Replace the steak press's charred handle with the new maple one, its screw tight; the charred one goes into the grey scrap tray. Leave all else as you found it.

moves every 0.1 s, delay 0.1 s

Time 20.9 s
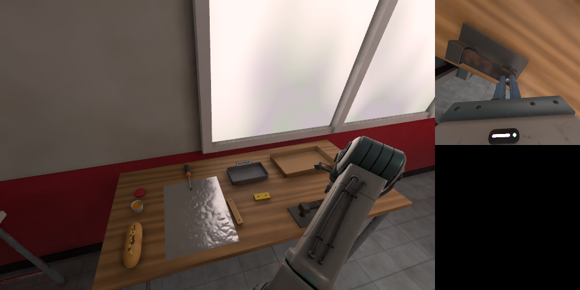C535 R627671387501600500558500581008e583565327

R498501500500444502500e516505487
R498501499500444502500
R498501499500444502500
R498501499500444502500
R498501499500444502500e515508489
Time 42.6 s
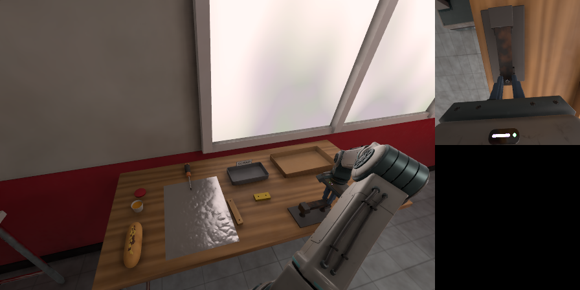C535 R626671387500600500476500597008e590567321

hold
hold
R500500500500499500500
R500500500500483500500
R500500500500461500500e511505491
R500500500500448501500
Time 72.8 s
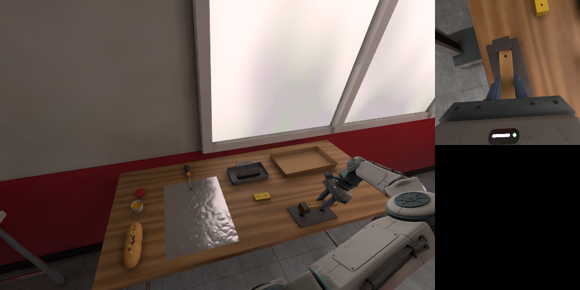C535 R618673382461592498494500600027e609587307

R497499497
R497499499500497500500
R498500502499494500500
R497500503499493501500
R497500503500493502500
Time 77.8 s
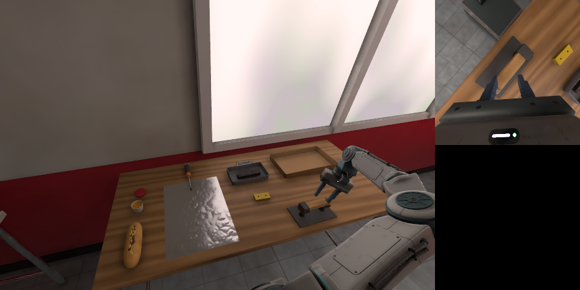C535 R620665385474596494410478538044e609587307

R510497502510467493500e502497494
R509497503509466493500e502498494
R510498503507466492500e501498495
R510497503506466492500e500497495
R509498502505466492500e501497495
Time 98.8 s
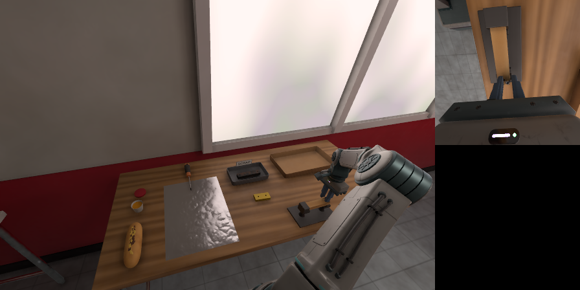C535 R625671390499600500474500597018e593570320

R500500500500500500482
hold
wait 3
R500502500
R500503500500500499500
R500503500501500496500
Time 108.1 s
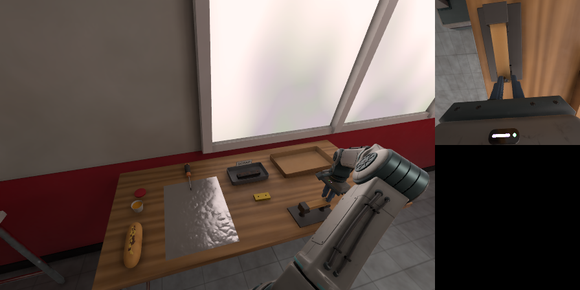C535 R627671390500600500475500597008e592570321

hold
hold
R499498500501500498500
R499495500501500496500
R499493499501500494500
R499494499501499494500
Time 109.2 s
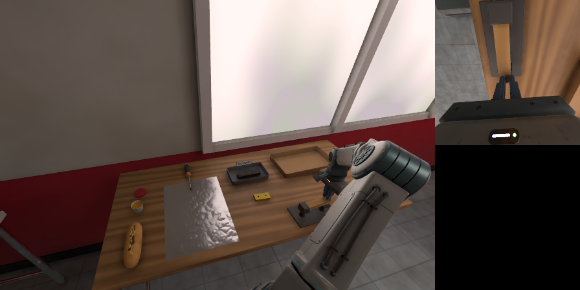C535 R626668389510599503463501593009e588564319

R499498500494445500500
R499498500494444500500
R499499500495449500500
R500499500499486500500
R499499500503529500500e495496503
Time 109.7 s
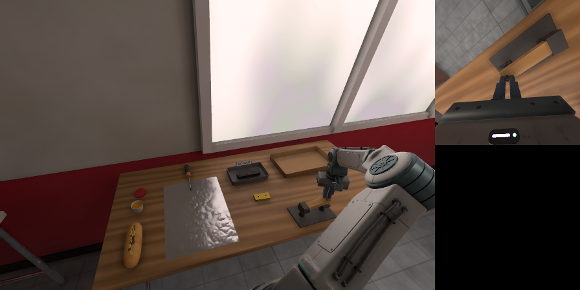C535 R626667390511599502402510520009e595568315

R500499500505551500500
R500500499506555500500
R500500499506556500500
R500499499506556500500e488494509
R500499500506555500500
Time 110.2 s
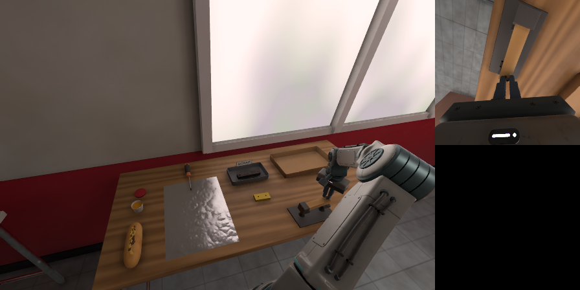C535 R626668389511599502447504585008e589564319

R501499500506555500500
R500500500506556501500
R500500500506556501500e488497509
R500499500506556500500
R500499500505551500500
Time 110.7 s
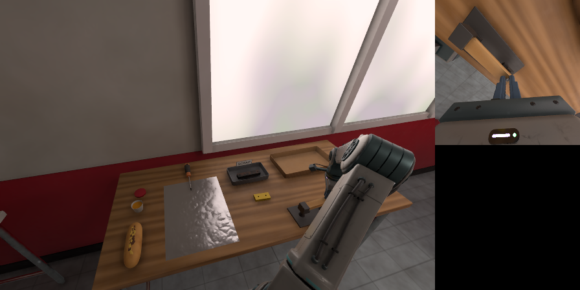C535 R626667389510599503546493588008e582562324

R500500501501514500500
R500500500497471500500e510502493
R500500499495449500500
R500500499495453500500
R499500500497475500500
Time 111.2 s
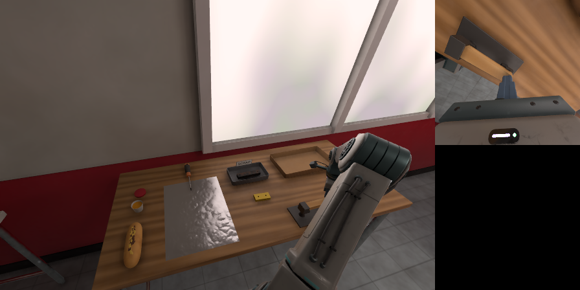C535 R626667390511599503546493588000e582562324

R500500500499493500500
hold
hold
R500500500500500500500
hold
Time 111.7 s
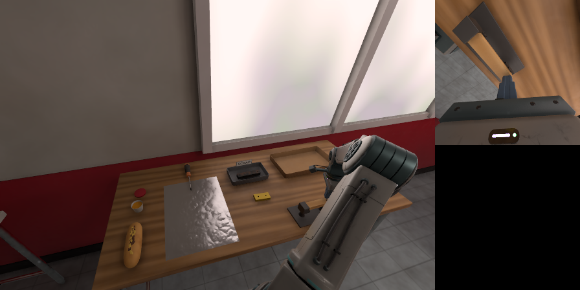C535 R626667389510599502525495597000e584562323

hold
hold
hold
hold
hold
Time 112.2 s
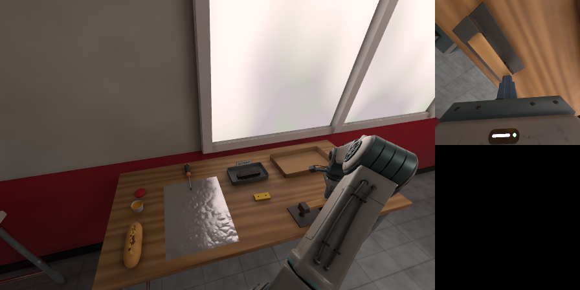C535 R626667389510599502525495597000e584562323

hold
hold
hold
hold
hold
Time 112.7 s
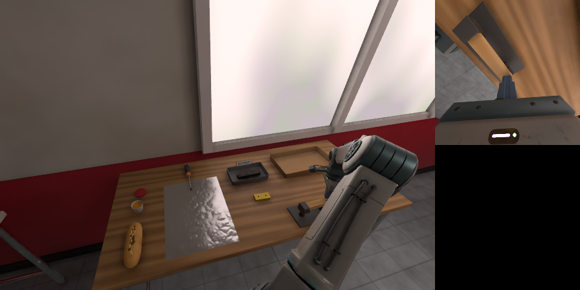C535 R626667389510599502525495597000e584562323

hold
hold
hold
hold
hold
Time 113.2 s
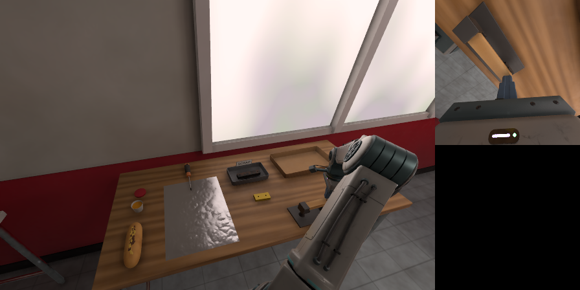C535 R626667389510599502525495597000e584562323

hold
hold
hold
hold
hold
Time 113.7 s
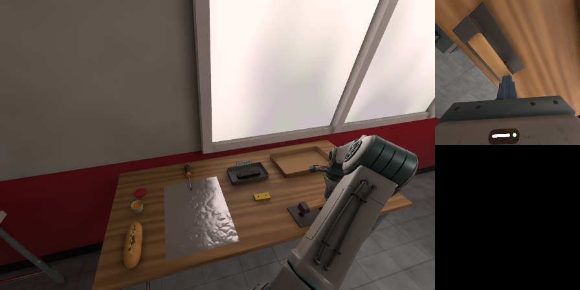C535 R626667389510599502525495597000e584562323

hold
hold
R500500500500500500530
hold
hold
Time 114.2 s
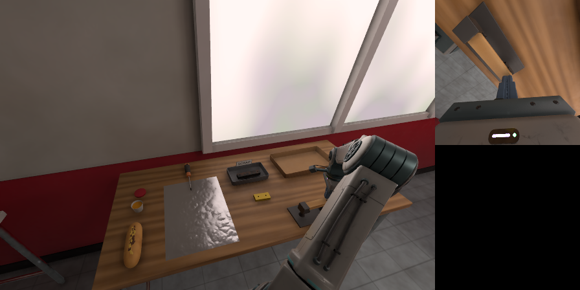C535 R626667389510599502525495597015e584562323

hold
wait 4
R500500500499493501470
R500500500498486503500
R501500500498483504500
R501500500498483504500
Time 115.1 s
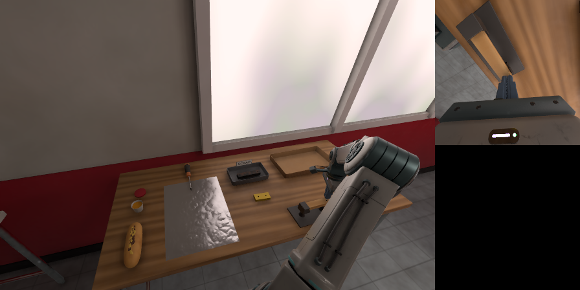C535 R626667390509600502515497599000e585563323

R500500500499483504500
R501500500499483503500
R501500499499483503500
R500500500499484504500
R501500500499490503500
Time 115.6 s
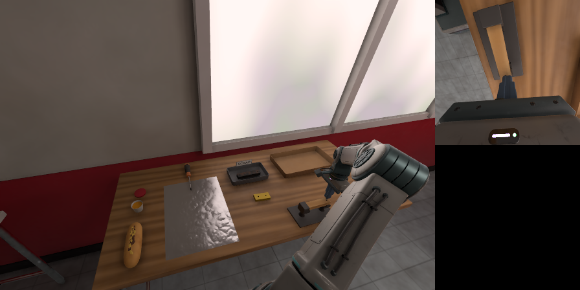C535 R627667389502600501483500599000e590566321

hold
hold
hold
R500501500
R500502500
R499502500
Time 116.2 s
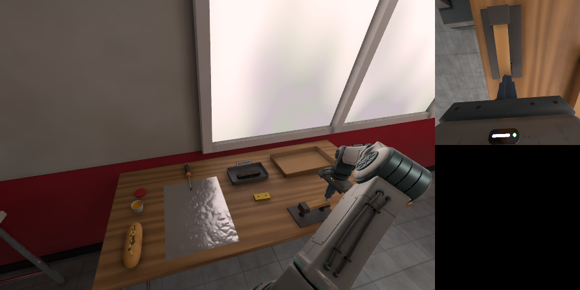C535 R627668389500600500474500597000e591568320

R499502500
R500502500
R500502500
R500502500
R500502500
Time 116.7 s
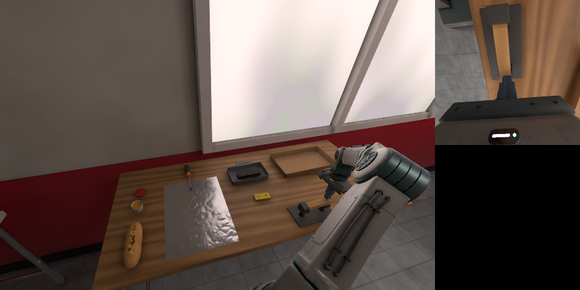C535 R627669389500600500475500597000e591569321

R500500500
hold
hold
hold
hold
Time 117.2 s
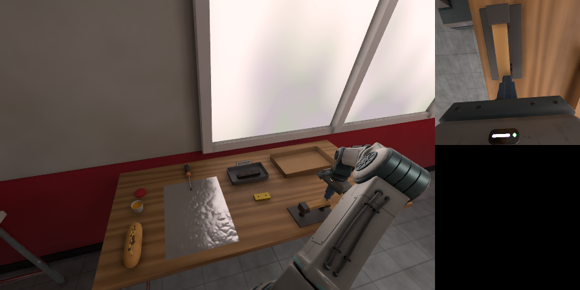C535 R627669389500600500475500597000e591569321

hold
hold
hold
hold
hold
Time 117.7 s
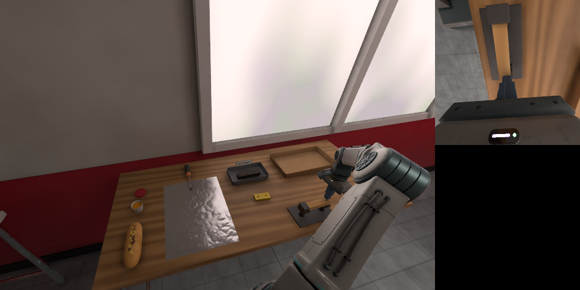C535 R627669389500600500475500597000e591569321

hold
hold
hold
hold
hold
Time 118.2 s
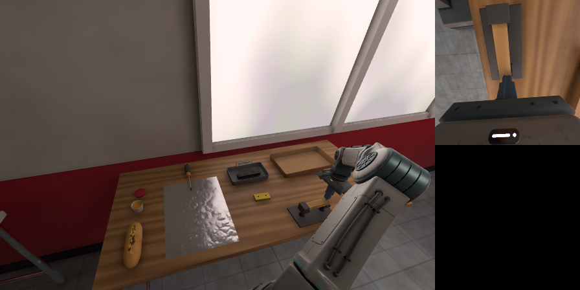C535 R627669389500600500475500597000e591569321

R500486500500500500540
R500473500500500500540
R500467500501500500540
R500470500500500500526
R500482500
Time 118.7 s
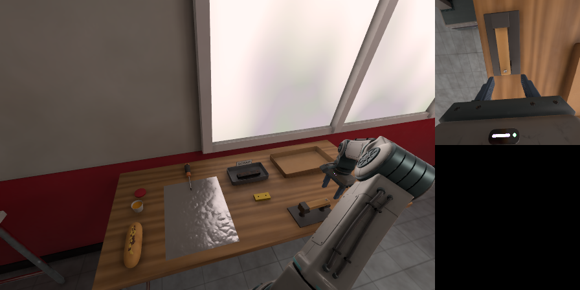C535 R627657389500600500475500597066e589563319

hold
R500500500
hold
B501500500
B509500500
B523500500
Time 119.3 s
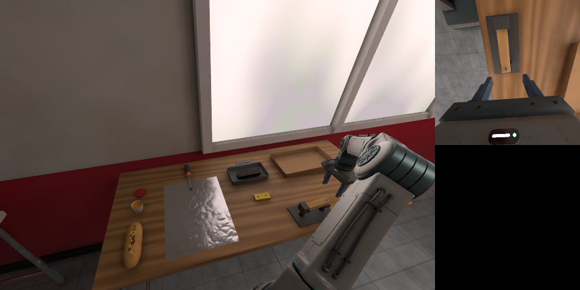C535 R627655389500600500475500597066e588563318

B538500500
B549500500
B555500501
B555500501
B550500500
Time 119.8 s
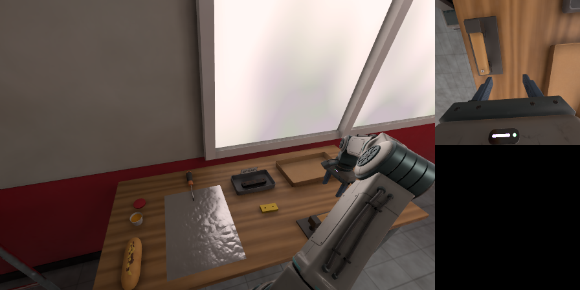C535 R627655389500600500475500597066e588563318

B540500500
B525500500
B510500500
hold
hold
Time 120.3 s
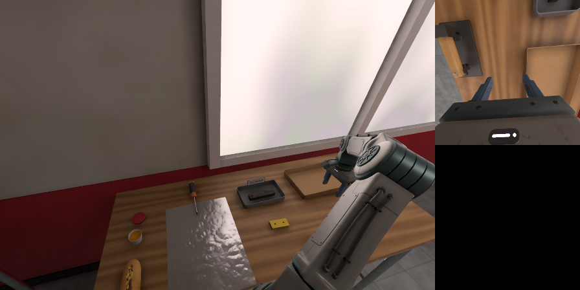C535 R627655389500600499475500597066e588563318

hold
hold
hold
R498500500
R489501502500497500500
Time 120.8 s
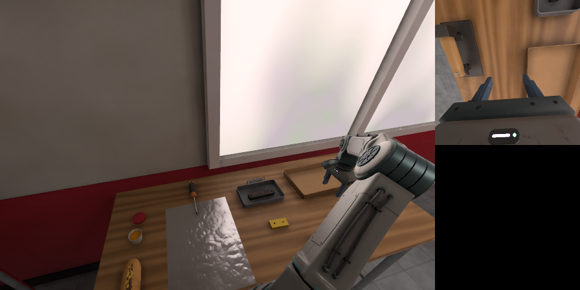C535 R627655389500600500475500597066e588563318

R478501504500493500500
R464501507499489500500
R454502509499487500500
R449503510499486500500
R449502509499485500500e485491506
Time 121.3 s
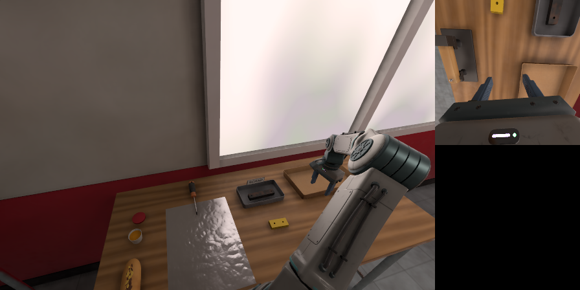C535 R613656392500600499461501592066e583559320

R450502509499485500500e486494507
R450503510499485500500e485495509
R449503510498485500500
R449503510499486501500
R450503510499486501500
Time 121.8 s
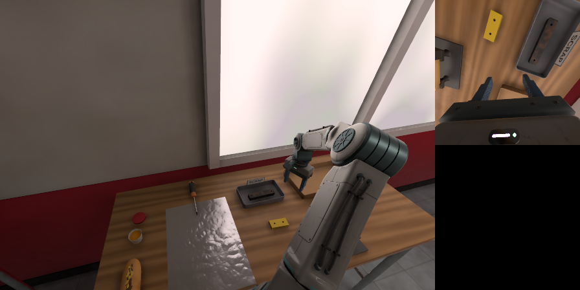C535 R585658398501600497437503577066e574555325

R450502510499485501500
R449502510499485501500e485503514
R450503510499485500500e485504514
R450503510499485500500e483505516
R449503510498486501500e482506517
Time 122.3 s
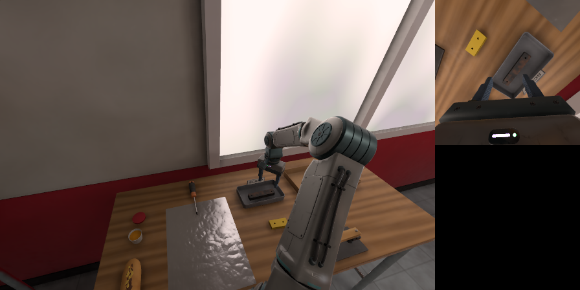C535 R557659403501600495418504557066e565555332

R449503510498486501500e482508517
R450503510499485501500
R450503510499485501500
R449503510499485501500
R449503511499485501500
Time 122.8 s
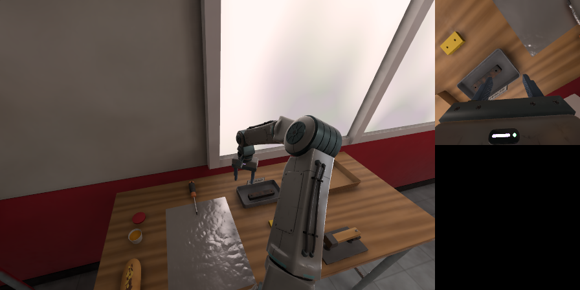C535 R530661409502600493405504532066e554559341

R450503510498485501500
R450503510499485501500e478518519
R449503510499486501500
R449503510499486502500
R449503511499485502500
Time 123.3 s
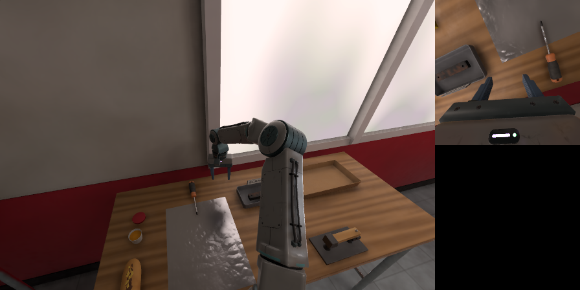C535 R502662414503600491400503505066e541568351

R449503511499485501500
R450504510499486501500
R452513509499489501500
R458521508499492501500
R469524506500495501500
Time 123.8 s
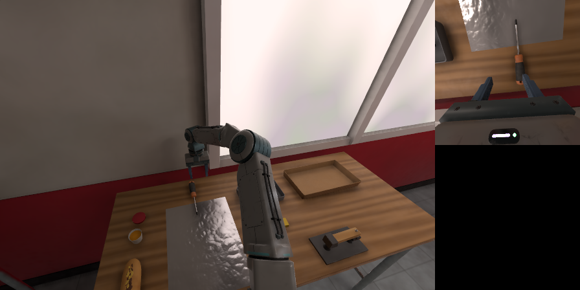C535 R475666420503599489402501479066e522580359

R481520504
R492511502
R498504501
hold
hold
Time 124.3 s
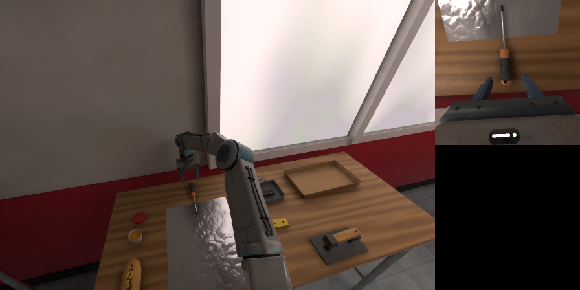C535 R465674422503599489403500475066e514589361

hold
hold
R501510503501501500500e502508503
R501520505502502500500
R501527504502502500500
R501527502501502500500
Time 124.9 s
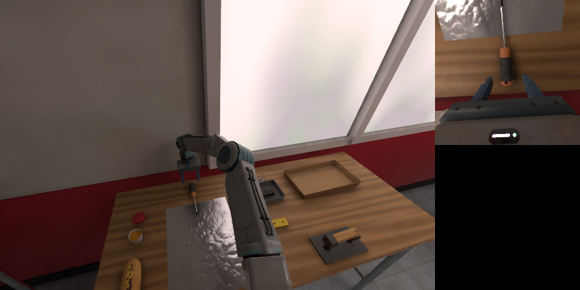C535 R466678423503599490403500477066e514592362

R500522501
R500515501
R501507500
hold
hold
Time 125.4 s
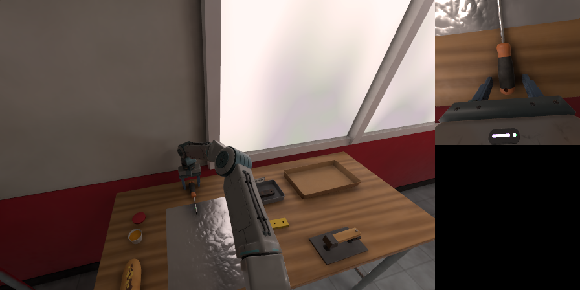C535 R466689424502600491402500478066e514597364

hold
hold
R500500500500500500460
R500500500500500500460
R500500500500500500460
R500500500500500500467
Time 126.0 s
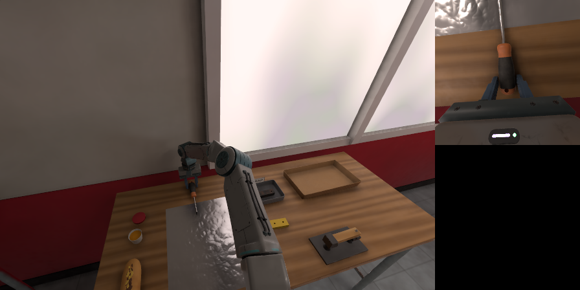C535 R466688424502600491402500478033e514597364

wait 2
R500494500
R499483500
R500468500
R502455499e508476493
R512453496501500500500
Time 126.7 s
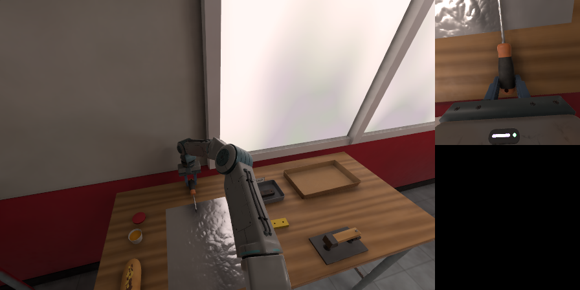C535 R466681424502600491402500478033e514593363

R526460493503500501500
R539471490505500502500
R547482488507500502500
R550488487507500502500
R550489486507499502500e542468476
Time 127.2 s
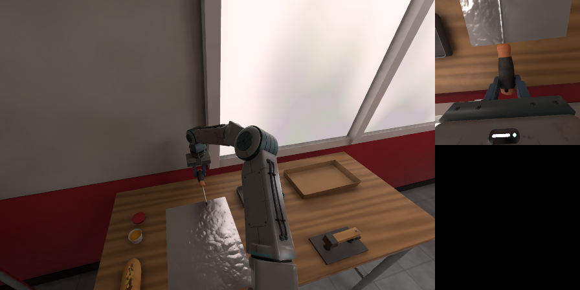C535 R484662419500600501402500478033e535568352

R550489486507499502500e540471474
R551489486507500502500e536473471
R550489487507500502500e532475469
R549489487507500502500e530478468
R549489487507500502500e529480467
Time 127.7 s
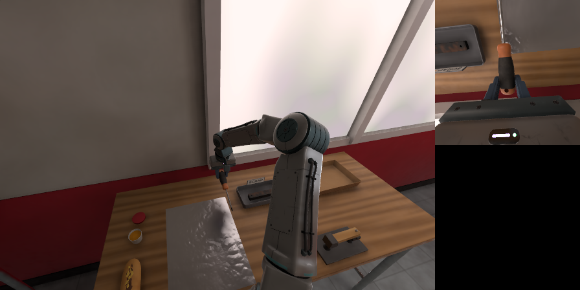C535 R508657413497599514403500477033e551556339

R550489486507500502500e527482466
R550488486507500502500e526484465
R549488487507499502500e525487465
R549489487507499502500e525490465
R549489487507500502500e526493465
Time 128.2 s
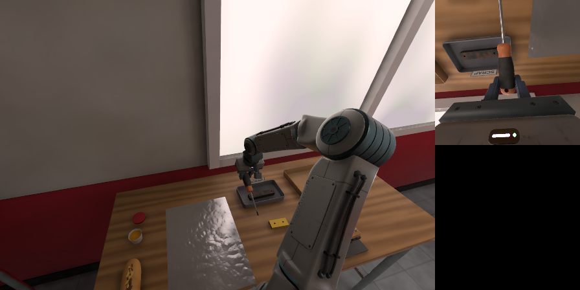C535 R538650405493595529403500476033e568545316

R549489487507500502500e527496464
R549489487507500502500e527500463
R549489487507500502500e529504463
R548489487507499502500e530507462
R548490487507499502500
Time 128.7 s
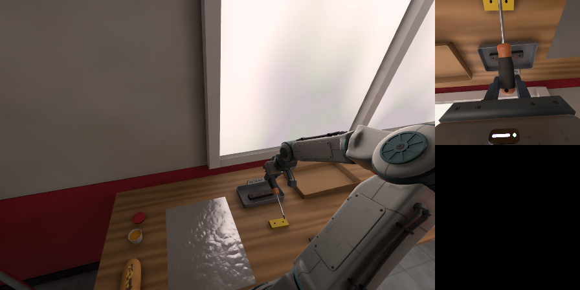C535 R565644397490590542403500476033e583546296

R549491487507500503500
R548498487506500503500
R547509487505499501500
R540516489
R529517491
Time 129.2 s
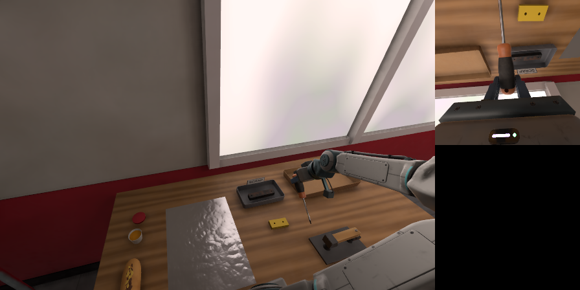C535 R591644390487584552403500474033e598556280

R517513495
R508506498
hold
hold
R499499500500500501500
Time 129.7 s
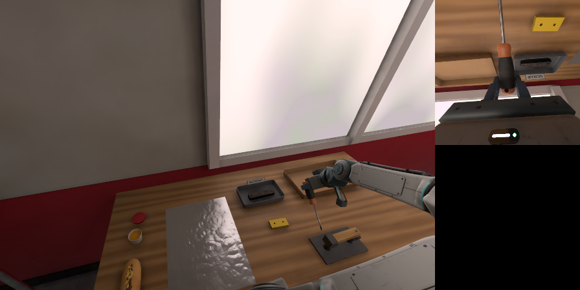C535 R598648388487584552403501475033e601559279

hold
hold
hold
R501499493
R504498486498500499500
